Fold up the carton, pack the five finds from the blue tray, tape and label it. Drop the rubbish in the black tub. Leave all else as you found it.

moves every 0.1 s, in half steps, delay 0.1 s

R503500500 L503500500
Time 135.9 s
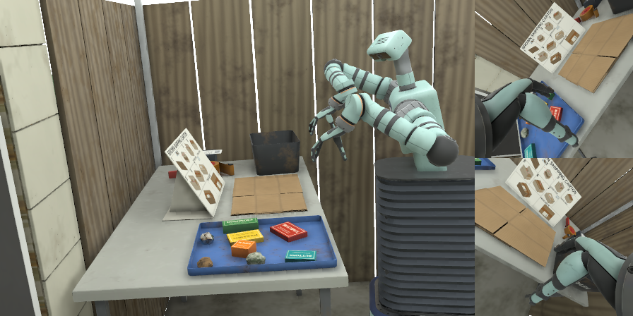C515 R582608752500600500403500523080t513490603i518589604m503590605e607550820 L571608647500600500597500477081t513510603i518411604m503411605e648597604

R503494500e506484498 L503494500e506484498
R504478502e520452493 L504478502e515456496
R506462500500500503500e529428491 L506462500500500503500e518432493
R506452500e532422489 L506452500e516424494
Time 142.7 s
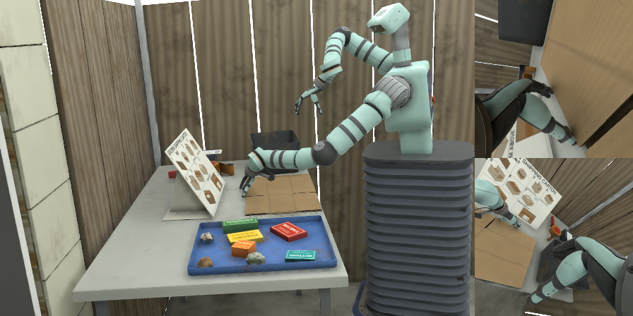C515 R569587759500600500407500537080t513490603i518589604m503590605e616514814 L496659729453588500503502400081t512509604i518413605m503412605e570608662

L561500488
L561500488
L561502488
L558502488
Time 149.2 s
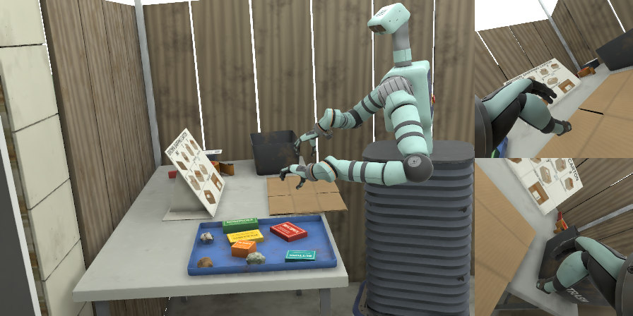C515 R565636775490597524403485521047t513510604i518569605m504570605e630611824 L543638683467575557580555475049t513490605i518427606m504431605e642613617

R501520504495496497500t500504500i500495500m500495500 L544500450540464479500t500496500m500505500
R502518506492494496500t500504500i500495500m500495500 L543504451542464478500t500496500i500503500m500505500
R504518507492492496500t500504500i500495500m500495500 L543508451542462478500t500496500i500503500m500505500
R502518509491492495500t500504500i500495500m500495500 L542512454539462478500t500496500i500504500m500505500
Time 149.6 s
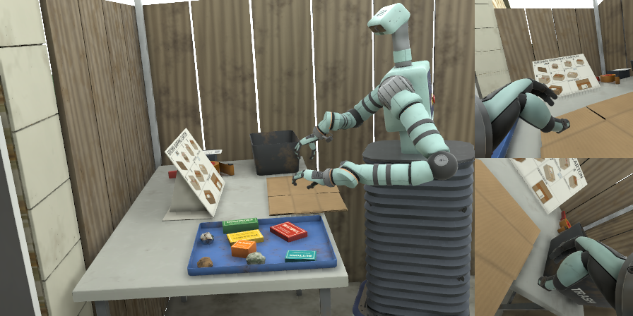C515 R565640776491598520403487518038t513514604i518564605m504565605e631610826 L551638674461562568589544510041t513487605i517430606m504437605e656613621

R504518507488490492500t500504500i500495500m500495500 L542516457539462478500t500496500i500504500m500505500
R504518507485488492500t500504500i500495500m500495500 L539522457537462479500t500496500i500505500m500505500
R503516510484486493500t500504500i500495500m500495500 L538528458536464480500t500496500i500506500m500505500
R505514509484486493500t500504500i500495500m500495500e514480532 L533534465533466480500t500495500i500506500m500505500e542504556
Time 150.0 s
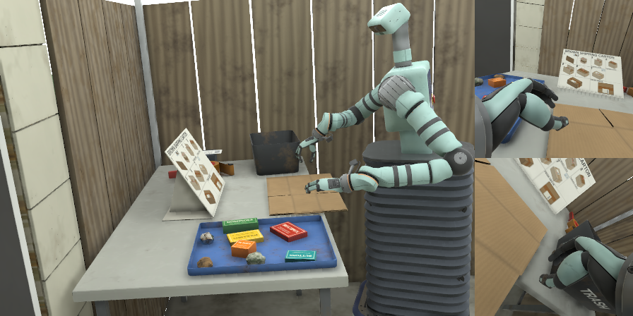C515 R565644777495599511401493512027t513518604i518558605m504559605e634607831 L560641663450549572586521546031t513482605i517435606m504442605e673615635

R506518508485488492500t500504500i500495500m500495500 L525540474526472484500t500495500i500507500m500505500e528502539
R504538505491492495500t500504500i500495500m500495500 L515552493514484491500t500495500i500507500m500505500
R501556502t500504500i500495500m500495500 L505558512t500495500i500507500m500505500
R502540499t500504500i500495500m500495500 L502540512t500495500i500507500m500506500
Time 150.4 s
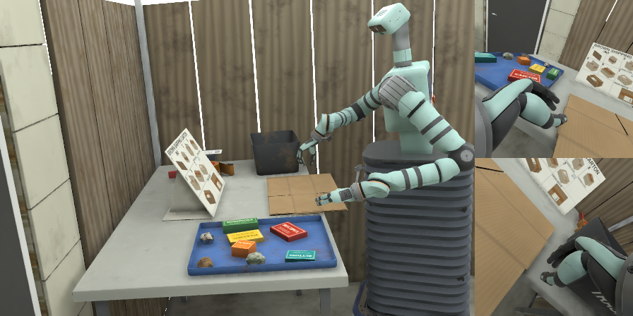C515 R566651779499600500400499503016t513523605i518551605m504553605e638607835 L565651659441541570576500565018t513476605i517443606m504449606e678615641

R500514500500500500500t500505500i500494500m500495500 L501514504500500500500t500495500i500507500m500506500
R501502502t500505500i500494500m500495500 Lt500495500i500507500m500506500
Rt500505500i500494500m500495500 Lt500495500i500507500m500505500
Rt500505500m500495500 Lt500494499i500508499
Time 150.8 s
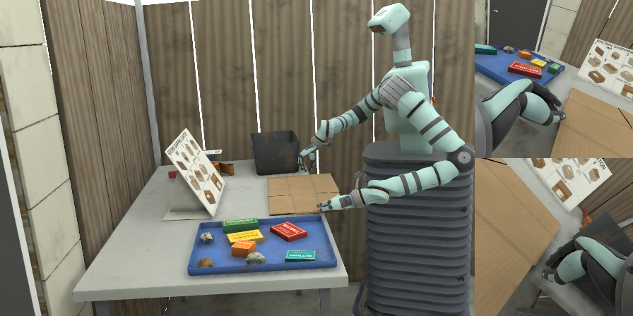C515 R566655779500600500400500503006t513528605i518546606m504547605e638607835 L565655660441541569576500565006t513471605i517450606m504455606e678615641

Rt499505500m500496500 Lt500494499
R500508500t499505500 L502504499t500495500
R500522500t500505500 L503506500t500496499i500504499m500502499
R500528500t501510496i499493497m500496498 L503506500t502484493i499513495m500506497
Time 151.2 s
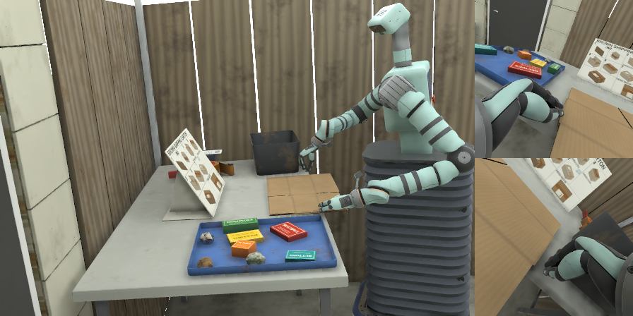C515 R566656779499600500400499503000t512533605i518543606m504542606e638608835 L565655660441541569576500565000t513466605i518457606m504458606e678615640

R500524500t503522490i498484493m500492496 Lt501489496i499509497m500504498
R500516500t503524488i498483492m500492495 Lt500497499i499503499m500500499
R502512499t503518492i499487494m501495497 Lt501499500m500499500
Rt503512495i498491496m501498499 Lt501498499i500501499
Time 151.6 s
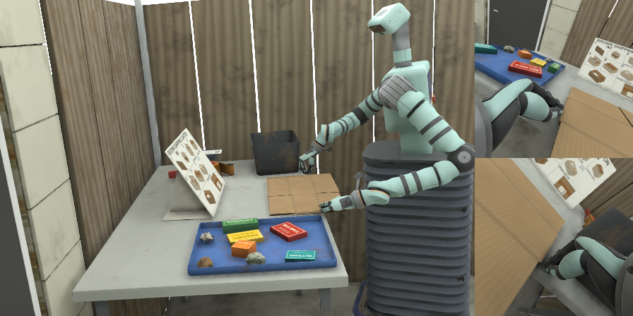C515 R566660779499600500400499503000t511538603i518540605m503539604e639609834 L565655660441541569576500565000t512464604i518459605m503460605e677615639

R501508502t506524487i498483491m502493496 Lm500501500
Rt508533477i498475484m501488492
hold
Ri498477485m501489493
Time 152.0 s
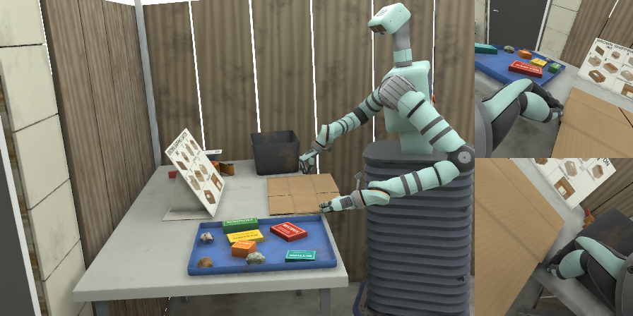C515 R566660779499600500400499503000t511540602i517539604m503540604e639609834 L565655659441541569576500565000t512466604i518460605m503459605e677615639

Rt507530479 Lt500497499
Ri497480487
hold
hold
hold
Li500499500
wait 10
Lt500497499
hold
hold
hold
hold
hold
hold
hold
Lt500498498
Li501498500
hold
R502504499 L500506503t500497499
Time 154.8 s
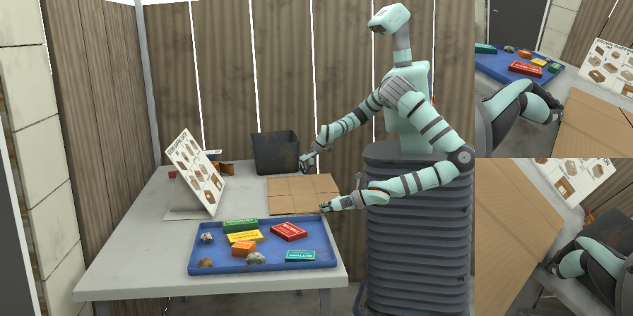C515 R566660779499600500400499503000t511541602i518537603m504540604e639609834 L565655660441541569576500565000t512467603i518460605m503460605e677615639

R503498495 L500518506
R502496490 L501520510
R501496489t507530479m501488493 L502510512
R501498486 L502504512i500499500
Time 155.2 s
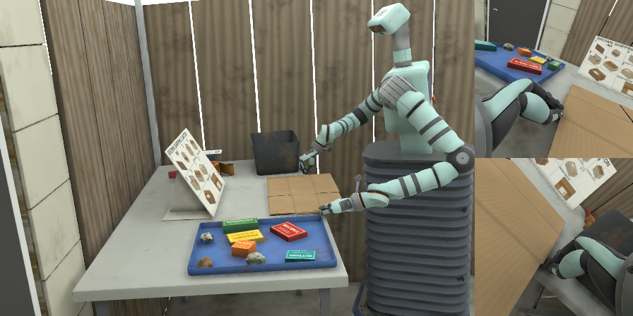C515 R566660777499600500400499503000t511541602i518537603m504540604e639610833 L565658661441541569576500565000t512467603i519460605m503460605e676615638

R500500479
R499498474
R501494473 Lt501495499i500502499m501505499
R501486473 Lt502494499i499503499
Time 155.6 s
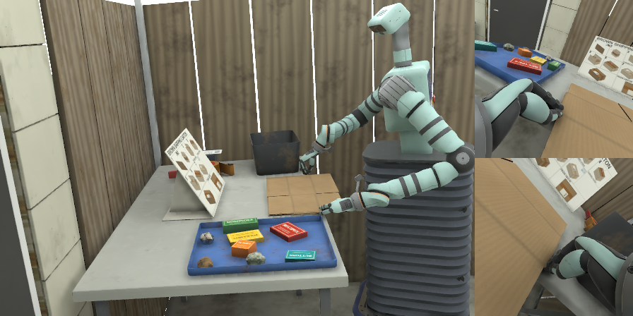C515 R566659774499600501400499503000t511541602i517536603m503540604e637611831 L565658661440541569576501565000t511466603i519460605m503454607e677615639

R501478476t506525484i498484490m501490495
R501474476t504519489i499489494m501493497e483492496 Lm500513495
R502472477t503512494i500493497m500496498 Lt502494499
R502466480t501504498i502499500m499498500
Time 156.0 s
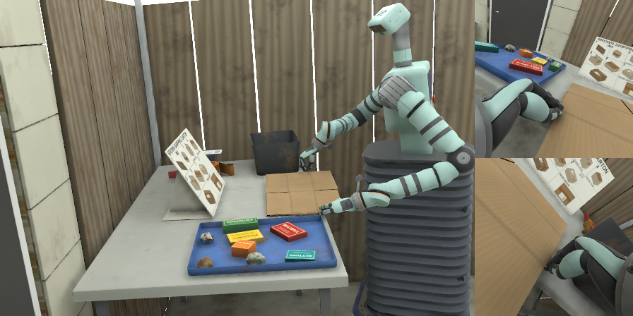C515 R566654772499600501400499503000t510541602i517537603m503541605e635610830 L566658660440541568575501566000t511464603i518460605m502448610e677615639

R499458480t501497500i504503501m500501501
R500452479m500500501 Li499505498m502515494
R501446467t500498499i503503501 Lt503495498
R502442459t500499499i503506502
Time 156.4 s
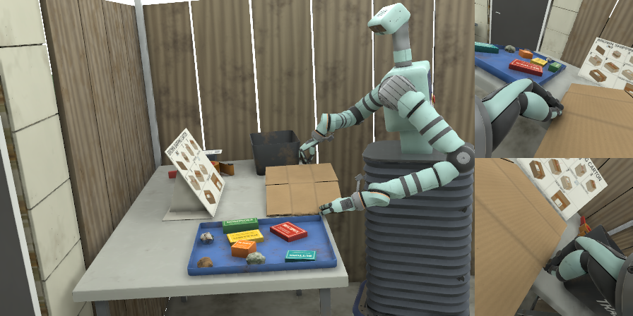C515 R566644770499600501400499504000t509538602i518535603m502542606e633608830 L566657661439541568575502566000t511463604i518459605m501448610e677615640

R501440452
R501442445i504508503e453482466
R500446440
R499450436
